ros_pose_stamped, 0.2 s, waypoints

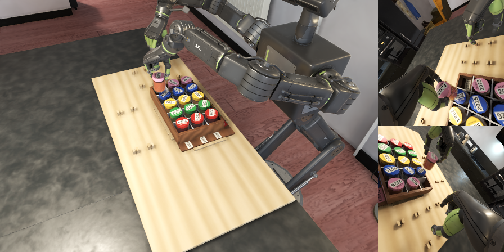R 426 -387 147, 0 0 -100, 81 58 0, 35, tips 15 12 124, 15 81 125, 6 44 74, -10 40 66, -21 39 60. L 501 -177 175, 0 0 -100, -72 70 0, 26, tips 15 -18 124, 14 -73 125, 7 -45 63, -10 -42 56, -22 -42 51. Base. Camera 741 654 759, -29 -65 -70, -92 40 0
right_pose: {position: {x: 0.4257, y: -0.3872, z: 0.1471}, orientation: {x: -0.457, y: -0.890, z: 0.001, w: 0.001}}
right_gripper: {position: 0.0352}
right_thumb: {thumb_x: 0.0150, thumb_y: 0.0124, thumb_z: 0.1243}
right_index: {index_x: 0.0153, index_y: 0.0814, index_z: 0.1253}
right_middle: {middle_x: 0.0064, middle_y: 0.0439, middle_z: 0.0740}
right_ring: {ring_x: -0.0102, ring_y: 0.0399, ring_z: 0.0661}
right_little: {little_x: -0.0212, little_y: 0.0394, little_z: 0.0595}
left_pose: {position: {x: 0.5005, y: -0.1765, z: 0.1748}, orientation: {x: -0.389, y: 0.921, z: 0.001, w: 0.002}}
left_gripper: {position: 0.0258}
left_thumb: {thumb_x: 0.0147, thumb_y: -0.0179, thumb_z: 0.1243}
left_index: {index_x: 0.0144, index_y: -0.0728, index_z: 0.1249}
left_middle: {middle_x: 0.0066, middle_y: -0.0446, middle_z: 0.0626}
left_ring: {ring_x: -0.0100, ring_y: -0.0425, ring_z: 0.0561}
left_little: {little_x: -0.0219, little_y: -0.0420, little_z: 0.0505}
base: {forward: 0.0000, left: 0.0000, turn_left: 0.000}

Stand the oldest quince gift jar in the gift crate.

right_pose: {position: {x: 0.4256, y: -0.3871, z: 0.1471}, orientation: {x: -0.457, y: -0.890, z: 0.000, w: 0.001}}
right_thumb: {thumb_x: 0.0151, thumb_y: 0.0118, thumb_z: 0.1243}
right_middle: {middle_x: 0.0064, middle_y: 0.0438, middle_z: 0.0733}
right_ring: {ring_x: -0.0104, ring_y: 0.0406, ring_z: 0.0654}
right_little: {little_x: -0.0208, little_y: 0.0394, little_z: 0.0596}
left_pose: {position: {x: 0.4877, y: -0.2157, z: 0.1735}, orientation: {x: -0.389, y: 0.921, z: -0.002, w: 0.002}}
left_gripper: {position: 0.0104}
left_thumb: {thumb_x: 0.0159, thumb_y: -0.0356, thumb_z: 0.1211}
left_index: {index_x: 0.0165, index_y: -0.0567, index_z: 0.1214}
left_middle: {middle_x: 0.0066, middle_y: -0.0446, middle_z: 0.0625}
left_ring: {ring_x: -0.0105, ring_y: -0.0419, ring_z: 0.0567}
left_little: {little_x: -0.0216, little_y: -0.0420, little_z: 0.0504}
base: {forward: -0.0001, left: 0.0001, turn_left: 0.000}
